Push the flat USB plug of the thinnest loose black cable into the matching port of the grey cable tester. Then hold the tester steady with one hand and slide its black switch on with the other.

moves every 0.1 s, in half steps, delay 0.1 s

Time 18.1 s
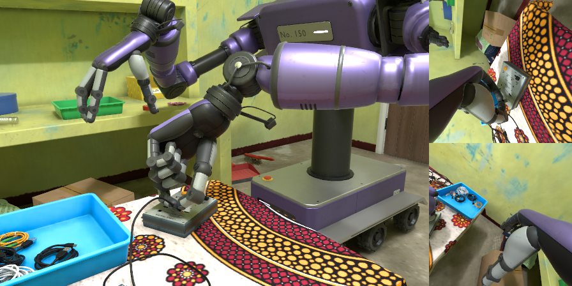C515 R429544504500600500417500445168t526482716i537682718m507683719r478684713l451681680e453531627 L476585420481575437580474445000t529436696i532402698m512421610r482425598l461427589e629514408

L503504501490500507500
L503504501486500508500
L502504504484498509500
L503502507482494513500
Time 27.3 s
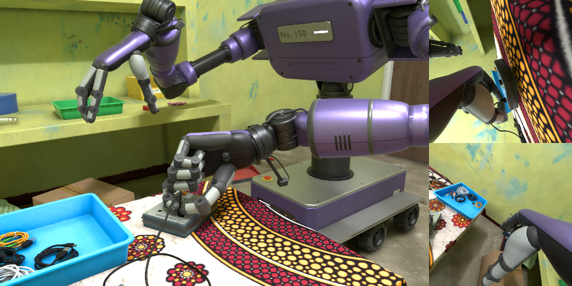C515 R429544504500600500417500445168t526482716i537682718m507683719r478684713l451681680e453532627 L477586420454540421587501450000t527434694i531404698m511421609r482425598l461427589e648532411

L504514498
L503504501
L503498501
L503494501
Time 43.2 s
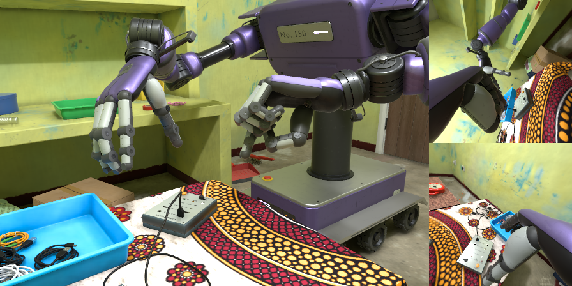C515 R460558445527595485451500413168t526481716i537682718m507683719r478684713l451681680e460520605 L518558438438573472576548456000t537423641i530416718m510424630r483429616l461432605e705497412

done
